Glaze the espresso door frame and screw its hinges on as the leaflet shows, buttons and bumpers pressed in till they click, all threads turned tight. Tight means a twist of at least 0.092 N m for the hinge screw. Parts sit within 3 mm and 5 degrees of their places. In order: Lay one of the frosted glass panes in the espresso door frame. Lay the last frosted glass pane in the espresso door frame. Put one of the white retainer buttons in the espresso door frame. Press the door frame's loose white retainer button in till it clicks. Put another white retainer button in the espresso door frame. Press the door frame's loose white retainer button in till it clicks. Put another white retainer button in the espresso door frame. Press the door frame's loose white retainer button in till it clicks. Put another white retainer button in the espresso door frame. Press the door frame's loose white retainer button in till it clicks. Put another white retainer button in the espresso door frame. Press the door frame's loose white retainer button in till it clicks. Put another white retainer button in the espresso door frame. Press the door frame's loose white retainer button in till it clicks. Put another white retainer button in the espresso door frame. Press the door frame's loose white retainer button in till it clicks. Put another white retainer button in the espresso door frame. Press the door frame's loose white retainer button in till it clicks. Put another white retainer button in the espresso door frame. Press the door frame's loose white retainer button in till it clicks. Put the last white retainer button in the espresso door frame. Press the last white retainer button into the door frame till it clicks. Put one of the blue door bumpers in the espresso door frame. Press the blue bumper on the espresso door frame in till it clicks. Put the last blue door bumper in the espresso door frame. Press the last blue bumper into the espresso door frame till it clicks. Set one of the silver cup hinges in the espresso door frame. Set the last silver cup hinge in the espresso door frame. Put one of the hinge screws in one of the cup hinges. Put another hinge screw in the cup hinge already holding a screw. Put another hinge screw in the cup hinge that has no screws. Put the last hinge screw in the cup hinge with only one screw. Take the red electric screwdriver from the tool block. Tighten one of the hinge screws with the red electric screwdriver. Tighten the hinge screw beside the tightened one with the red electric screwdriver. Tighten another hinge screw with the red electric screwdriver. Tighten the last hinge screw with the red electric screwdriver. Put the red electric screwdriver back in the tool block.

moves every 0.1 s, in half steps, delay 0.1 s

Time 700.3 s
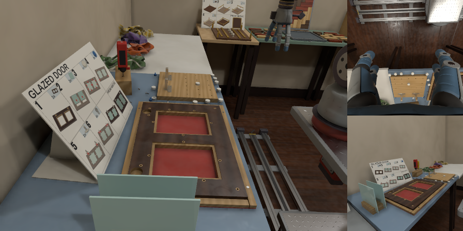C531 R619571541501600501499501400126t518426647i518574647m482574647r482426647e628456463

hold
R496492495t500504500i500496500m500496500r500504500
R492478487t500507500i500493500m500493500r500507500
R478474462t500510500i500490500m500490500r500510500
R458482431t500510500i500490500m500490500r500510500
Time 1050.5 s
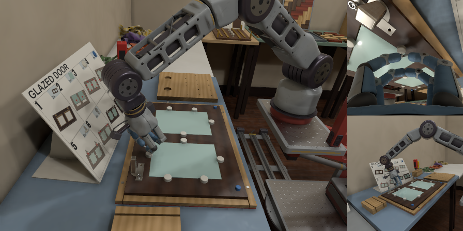C531 R486616406524594524433499574012t518486631i518513631m482506630r482493630e546515430

R494508567492538511500
R493512564493536513500
R494516560493534513500
R497518542494526508500
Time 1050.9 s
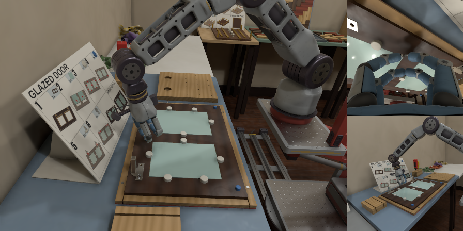C531 R485618419522597511455500589012t518486631i518513631m482506630r482493630e547507441

R498520523498514503500
R500514507500506503500
R500506503
hold
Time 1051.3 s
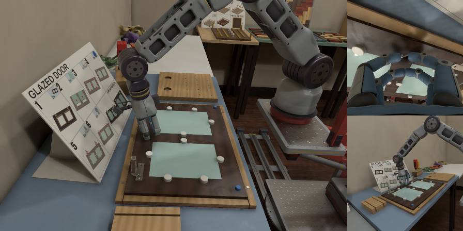C531 R485622425519598506466500594012t518486631i518513631m482506630r482493630e546506446

hold
R501506498500498500500
R501512498
R501512498
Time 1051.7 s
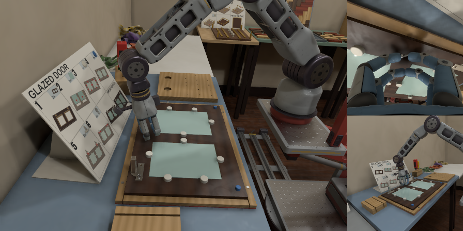C531 R485622425518598507466500594012t518486631i518513631m482506630r482493630e546506446

R501508498501500498500
R501506498
Rt500502499i500497498m500499499
Rt500501500i500499500m500499500r500501500
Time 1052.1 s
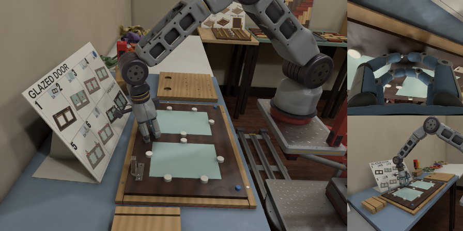C531 R485624425519598507466500594012t518486631i518513631m482506630r482493630e546507445

Rt500499500i500501500m500501500r500499500
hold
Rt500498500i500502500m500501500r500499500
Rm500501500r500498500
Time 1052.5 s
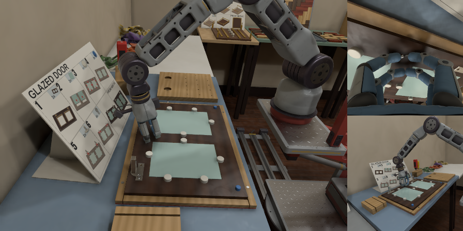C531 R485624425519598507466500594013t518485631i518514631m482507630r482492630e546507445

Rt500496500i500504500m500503500r500497500
Rt500492501i500506500m500509500r500491500
Rt500492501m500511500r500490500
Rm500509501
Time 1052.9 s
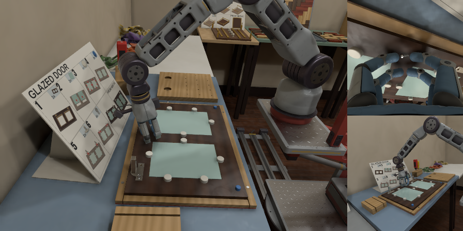C531 R485624425519598507466500594023t518480631i518518631m482512630r482487630e545507445

Ri500501500r500496501
Rt500498500i500499500
Rt500499500
hold
Rt500501500
Rt500502500
Rt500503500
Rt500503500i500498500m500498500r500502500
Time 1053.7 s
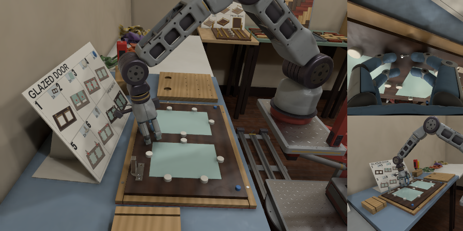C531 R485624425519598507466500594027t518477631i518519631m482519631r482481631e545507445

R500488500499496502500t500503500i500499500m500499500r500501500
R498478499499490502500t500503499i500496498m500496498r500504498
R500478497498478503500t500504498i500494497m500494497r500506497
R498488496498468503500
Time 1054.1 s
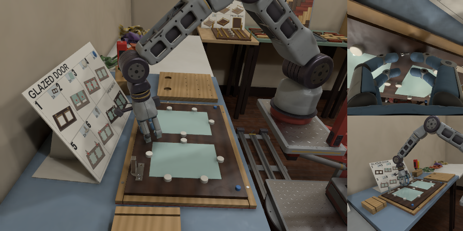C531 R485622425518598507463500593022t518481630i518518630m482518630r482483631e547506445

R499492494497462505500t500501501i500501501m500501501r500498501
R499496494497460505500
R500496493495460507500r500496502
R499496494495460507500m500502501
